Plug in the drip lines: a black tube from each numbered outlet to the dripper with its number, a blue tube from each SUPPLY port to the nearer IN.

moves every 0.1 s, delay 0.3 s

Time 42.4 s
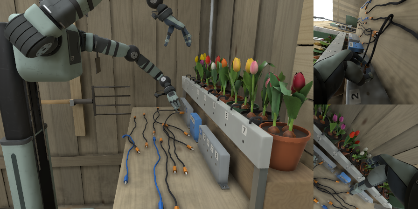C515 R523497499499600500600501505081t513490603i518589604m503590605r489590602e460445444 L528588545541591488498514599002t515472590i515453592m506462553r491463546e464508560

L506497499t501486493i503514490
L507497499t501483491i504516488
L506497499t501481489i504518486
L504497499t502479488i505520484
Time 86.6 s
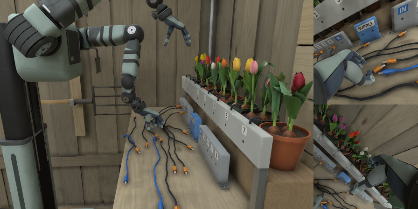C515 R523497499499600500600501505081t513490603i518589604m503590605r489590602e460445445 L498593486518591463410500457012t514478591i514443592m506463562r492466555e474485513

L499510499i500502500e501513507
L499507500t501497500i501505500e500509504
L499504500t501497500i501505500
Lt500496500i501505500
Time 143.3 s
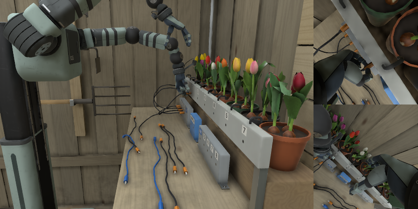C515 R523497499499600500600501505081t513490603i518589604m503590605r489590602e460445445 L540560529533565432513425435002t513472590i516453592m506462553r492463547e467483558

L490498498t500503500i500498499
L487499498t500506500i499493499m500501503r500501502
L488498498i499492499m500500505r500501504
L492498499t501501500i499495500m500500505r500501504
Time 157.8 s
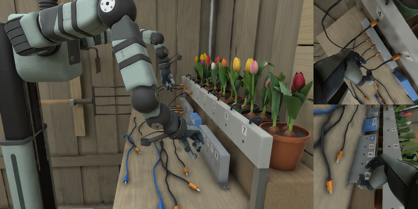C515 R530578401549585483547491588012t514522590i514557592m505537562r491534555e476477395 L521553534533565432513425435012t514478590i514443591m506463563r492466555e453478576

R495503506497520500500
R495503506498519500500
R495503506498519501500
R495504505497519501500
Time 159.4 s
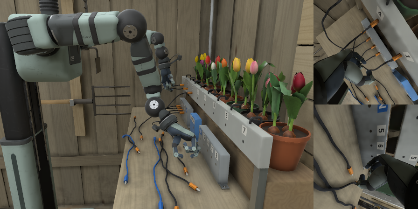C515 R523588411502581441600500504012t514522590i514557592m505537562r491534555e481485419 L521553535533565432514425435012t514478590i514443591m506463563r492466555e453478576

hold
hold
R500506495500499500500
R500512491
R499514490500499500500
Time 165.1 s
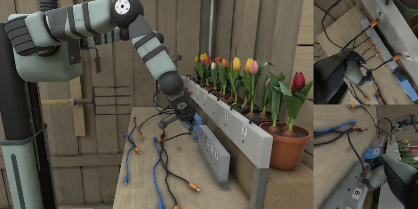C515 R532576433547588502495500600002t515529590i515548592m505538552r491537546e479476411 L521553534533565432513425435012t514478590i514443591m506463563r492466555e453478576

R502522503499498503500
R503526504500497504500
R504525504500498504500
R506516503
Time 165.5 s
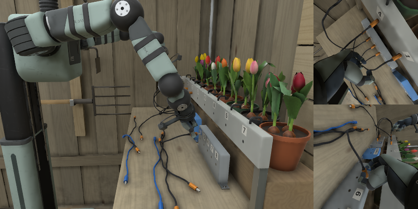C515 R532578433546589502494500600002t515529590i515548592m505538552r491537546e480478411 L521553534533565432513425435012t514478590i514443591m506463563r492466555e453478576

R508505501
R508499500500500500500
R507499500t500512495m500500501
R508498500
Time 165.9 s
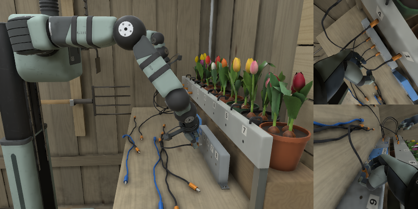C515 R535588435541591503491500600002t515529590i515548592m505538552r491537546e481490410 L521553534533565432514425435012t514478590i514443591m506463563r492466555e453478576

R509497500t500514493i503485490
R508497499t501517490i504483487
Rt501519489i504481485
R505498500500500499500t501522487i504479483
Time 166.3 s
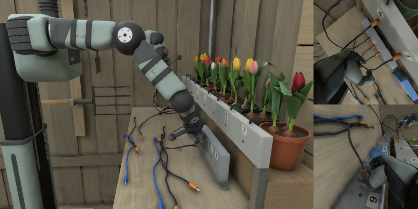C515 R538588435540591503491500600002t515529590i515548592m505538552r491537546e480493409 L521553534533565432513425435012t514478590i514443591m506463563r492466555e453478576

Rt502524485i505477481
Rt502524484i505477480
R503498500
R501499500
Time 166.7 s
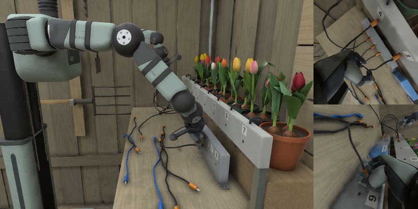C515 R538588435540591503491500600001t516529589i516548591m505538552r491537546e480494409 L521553534533565432513425435012t514478590i514443591m506463563r492466555e454478576

R500499500t500513493i502486491
R499499500t500499500i500499500
Ri499500500
Ri499500500
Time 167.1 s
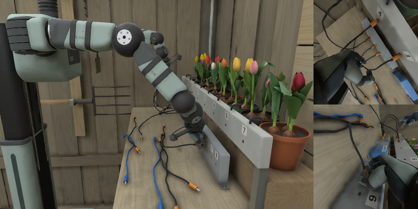C515 R538588435541591504491500600000t516530589i516548591m505538552r491537546e480494409 L521553534533565432513425435012t514478590i514443591m506463563r492466555e454478576

R497499499t500500499i500500499
R493498499t500499500i501501500
R489498499t500496500i501504499
R488497499t499495501i500506499m500499504r500499504
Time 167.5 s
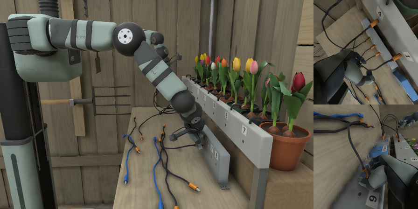C515 R538588435541591503491500600004t516528590i515550592m505538552r491537546e480493409 L521553534533565432514425435012t514478590i514443591m506463563r492466555e453478576

R491497499i499505500m500500505r500497505
Rt499499501i499502501m500500505r500499505
R498499500t499501500i499500500m500500505r500499504
Rm500499504r500499504
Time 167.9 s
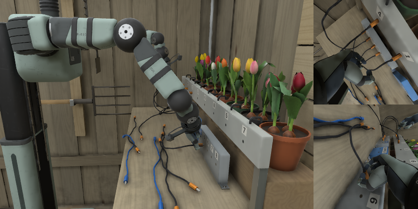C515 R535588434541591503491500600009t516524590i516554591m505537553r491536547e481490410 L521553534533565432514425435012t514478590i514443591m506463563r492466555e453478576

Rm500499504
R498500500t500503500i500497500
Rt500504500i500495500r500500501
R498500500t500504500
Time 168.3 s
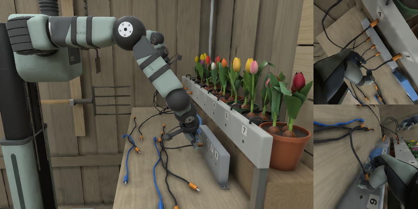C515 R534588434541591503491500600010t514523590i515556591m505537560r491534554e481489410 L521553534533565432513425435012t514478590i514443591m506463563r492466555e453478576

R498500500i500495500
Rt500502500i500495500
R499500500i500495500
R500499500t500502500i501495500
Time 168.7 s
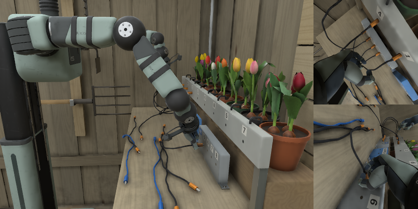C515 R534588434541591503491500600005t514527590i515552591m505536562r491534555e481489410 L521553534533565432513425435012t514478590i514443591m506463563r492466555e453478576

R501499500t500503500i501495500
R501498499t500501500i500497499
R502498499t501507497i501493496m500500499r500500499
R505497499t502514492i503487491m500500497r500500497
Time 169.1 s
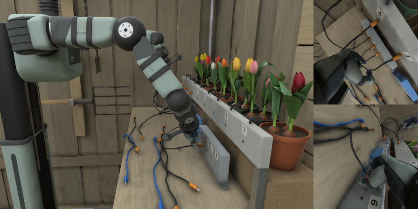C515 R534588435541591503491500600000t515529590i515547592m505536562r491534556e481490410 L521553534533565432513425435012t514478590i514443591m506463563r492466555e453478576

R507497500t502519488i504482487
R509497500i504483487m500500497r500500498
R511497499m500500497r500500498
R513496499r500500498
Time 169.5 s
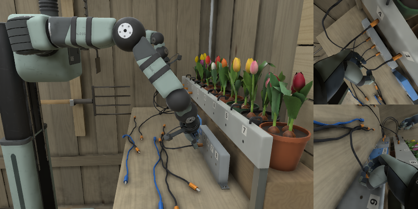C515 R535588435540591503491500600000t516530590i516545592m505536561r491534554e481490410 L521553534533565432513425435012t514478590i514443591m506463563r492466555e453478576

R515495499m500500497r500500498
R517495499
R517496499m500500497r500500498
R517494499
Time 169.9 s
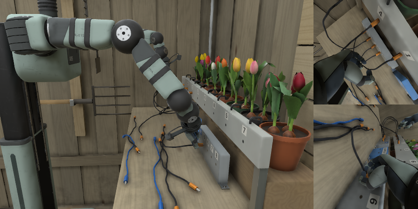C515 R535588435539592504490500600000t516530589i516545591m505536557r491534551e480492410 L520553534533565432513425435012t514478590i514443591m506463563r492466555e454478576

hold
Rm500501499r500501498
hold
hold
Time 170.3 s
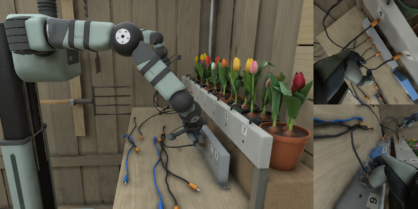C515 R536588435539592504490500600000t516531589i516545591m505536554r492534549e480494409 L520553534533565432513425435012t514478590i514443591m506463563r492466555e454478576

R514494499t501515492i503485490
R511495499t500506497i501495496m500500504r500500503
R509496499t499495502i499507500m500498506r500499505
R506497500t498491502i498512501m500499507
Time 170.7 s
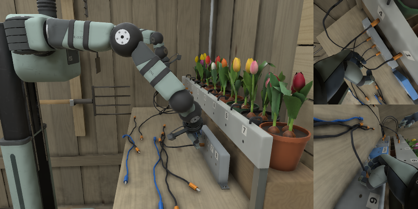C515 R536588435539592504490500600000t516531589i516545591m505537553r491535547e480494409 L520553534533565432513425435012t514478590i514443591m506463563r492466555e454478576

R503497500t497490502i498513502m500500505r500500505
R499497501i497513504m500501503r500500504
R493496501t500498500
R488493499i499500500
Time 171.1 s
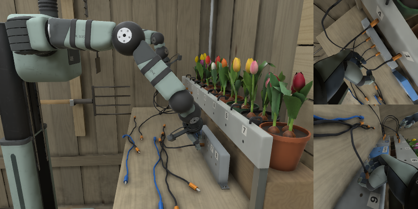C515 R537589434540592503491501600005t515525590i516549588m505536560r492534552e481493410 L521553534533566432514425435012t514478590i514443591m506463563r492466555e454478576

R485487499t500501500i500497500
R483485499500501500500
R480487499500506499500
R477491499501512498500
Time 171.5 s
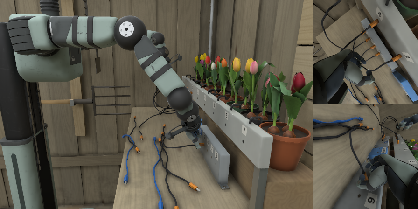C515 R535586435541591503491500600014t514521591i514559592m505537562r492534556e481489410 L521553535533565432514425435012t514478590i514443591m506463563r492466555e453478576

R473492498500516497500
R471492495499519497500
R478492489499519496500e495481498
R488493484499519496500
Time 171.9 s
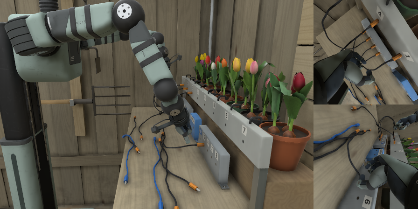C515 R526581434543590499503500600012t514522590i514557592m505537562r492534556e480478413 L521553534533565432513425435012t514478590i514443591m506463563r492466555e453478576

R497495478499519497500
R502497474499519497500
R504500474499519497500
R504502475499519497500
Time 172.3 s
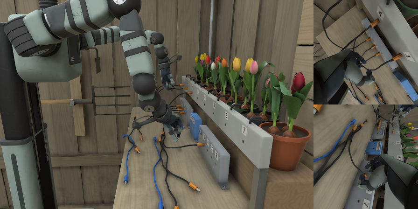C515 R519578429546587484531501595012t514522590i514557592m505537562r492534556e478469413 L521553534533565432513425435012t514478590i514443591m506463563r492466555e453478576

R504505472498519497500
R505508467497519497500
R506511465497519497500
R506512466498518497500
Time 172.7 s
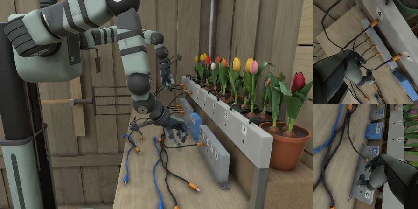C515 R521579417543585470557500582012t514522590i514557592m505537562r492534556e477468411 L521553534533565432513425435012t514478590i514443591m506463563r492466555e453478576

R506514467498515498500
R507516469498511498500
R506516474499506499500
R504514480
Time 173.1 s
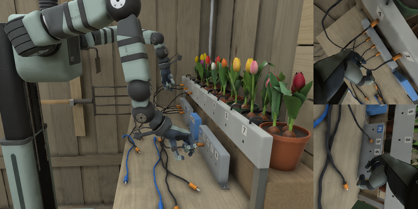C515 R524583402537582456577500564012t514522590i514557592m505537562r492534556e478472408 L521553534533565432513425435012t514478590i514443591m506463563r492466555e453478576

R501508488
R500503496500500500500
hold
hold
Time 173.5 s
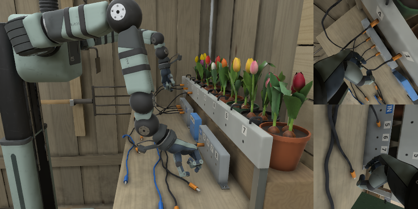C515 R526590392534581452581500558012t514522590i514557592m505537562r492534556e478479404 L521553534533565432514425435012t514478590i514443591m506463563r492466555e453478576

hold
hold
R499508497500499500500
R499517494500498499500
R499518495500498499500
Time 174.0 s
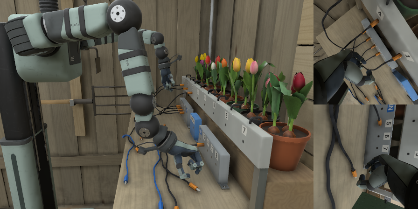C515 R526590391534581452581500558012t514522590i514557592m505537562r492534556e479480403 L521553534533565432513425435012t514478590i514443591m506463563r492466555e453478576

R500515498i500498500
R500509500t501503500i501494500
R499505500t501504500
Ri501494500
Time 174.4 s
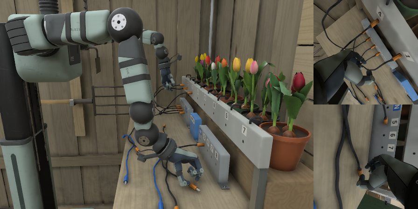C515 R526596390535581453580500560012t514522590i514557592m505537562r492534556e479486402 L521553534533565432513425435012t514478590i514443591m506463563r492466555e453478576

Rt500503500i501495500
Ri501494500
Rt500499500i501494500
Rt500502499i500496498r500500499
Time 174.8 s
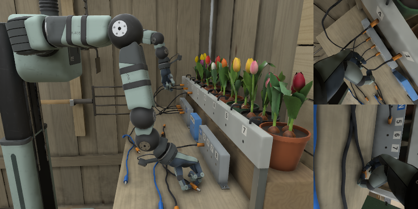C515 R527599390536581453580500560006t515525590i515551592m505537562r492534556e479489402 L521553534533565432513425435012t514478590i514443591m506463563r492466555e453478576

Rt501507496i501494495m500500498r500500497
Rt501512494i501491493m500500497
Rt501510495r500500498
Rt501511495i502489495m500500497r500500498
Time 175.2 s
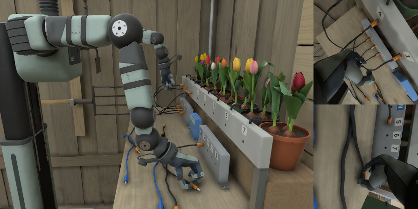C515 R527599390536581453580500560004t514525591i515547592m505537562r492534555e479489402 L521553534533565432513425435012t514478590i514443591m506463563r492466555e453478576

Rr500500498
Rm500500497r500500498
hold
Rt502511495m500500497r500500498
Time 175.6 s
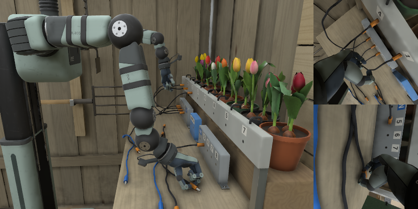C515 R527599390536581453580500560003t515527590i515548591m505537559r492534552e479489402 L521553534533565432513425435012t514478590i514443591m506463563r492466555e453478576

R497499500t504517491i501484488
R498494500t505525484i503478480m500501498r500501498e499494497
R500487499500497499500t505524485i503478481
R500482498501492499500t504520488i504481485m500501498r500501498
